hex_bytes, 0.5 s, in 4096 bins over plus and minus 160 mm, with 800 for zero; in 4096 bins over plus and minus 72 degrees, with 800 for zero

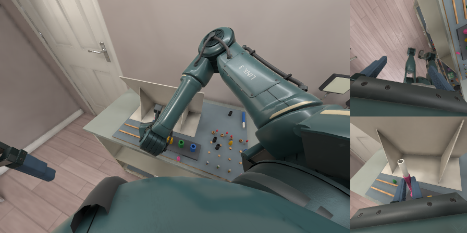R -83 400 348, -10 55 83, 99 0 12, 15. L -302 243 50, 0 100 0, 89 0 45, 110. Base. Head -27 46. Camera 554, 0 72 69, 100 0 0

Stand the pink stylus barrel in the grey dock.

7508107E58268457E0FEE800800800800800800000800800800800800
